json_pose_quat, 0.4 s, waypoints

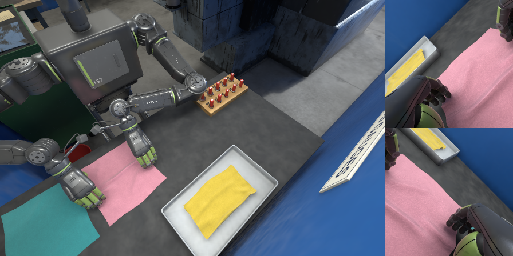R 381 -276 27, 1 -2 -100, 99 14 1, 66, tips 15 6 124, 21 87 126, 4 87 125, -13 87 122, -27 88 109. L 376 -76 26, 1 0 -100, -99 12 -1, 66, tips 15 -6 124, 21 -87 125, 4 -87 125, -13 -87 122, -28 -90 109. Base. Camera 755 -117 705, -44 35 -83, 64 77 -1
{"right": {"position": [0.381, -0.276, 0.027], "rotation": [0.009, 0.656, 0.754, -0.002], "gripper": 0.066, "thumb": [0.015, 0.006, 0.124], "index": [0.021, 0.087, 0.126], "middle": [0.004, 0.087, 0.125], "ring": [-0.013, 0.087, 0.122], "little": [-0.027, 0.088, 0.109]}, "left": {"position": [0.376, -0.076, 0.026], "rotation": [0.005, -0.663, 0.749, -0.003], "gripper": 0.066, "thumb": [0.015, -0.006, 0.124], "index": [0.021, -0.087, 0.125], "middle": [0.004, -0.087, 0.125], "ring": [-0.013, -0.087, 0.122], "little": [-0.028, -0.090, 0.109]}, "base": [0.000, 0.000, 0.000]}

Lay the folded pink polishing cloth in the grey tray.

{"right": {"position": [0.382, -0.278, 0.027], "rotation": [0.010, 0.656, 0.754, -0.002], "ring": [-0.012, 0.087, 0.122], "little": [-0.027, 0.090, 0.109]}, "left": {"position": [0.374, -0.075, 0.026], "gripper": 0.065, "little": [-0.028, -0.089, 0.109]}}
